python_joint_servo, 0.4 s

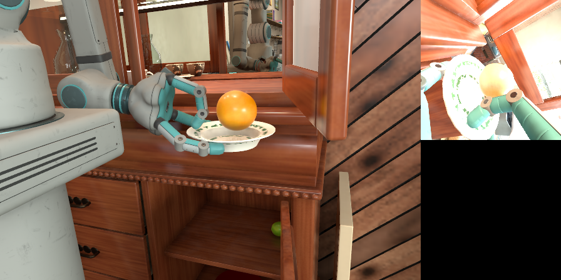R joints -10 1 52 118 89 -78 51, 291 -234 490, 23 -95 -19, -82 -29 49, 110, tips 0 -84 178, -23 -13 121, -73 40 179. Camera -252 -430 603, 89 37 -27, 37 -93 -6
arm.servo_j([-0.176, 0.015, 0.910, 2.056, 1.546, -1.368, 0.884])
arm.gripper.move(0.110)
arm.move_thumb(0.000, -0.084, 0.178)
arm.move_index(-0.023, -0.013, 0.121)
arm.move_middle(-0.073, 0.040, 0.179)

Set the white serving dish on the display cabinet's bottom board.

arm.servo_j([-0.149, -0.244, 0.673, 2.276, 1.585, -1.378, 0.608])
arm.gripper.move(0.095)
arm.move_thumb(0.000, -0.082, 0.178)
arm.move_middle(-0.068, 0.041, 0.180)
